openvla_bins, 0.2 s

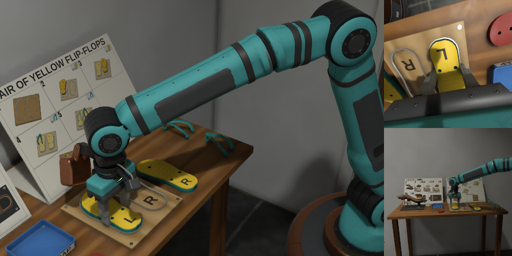R -177 193 1128, 0 83 56, -57 46 -68, 54. Camera 827, 1 -83 -56

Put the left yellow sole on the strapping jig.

128 128 129 130 128 128 173
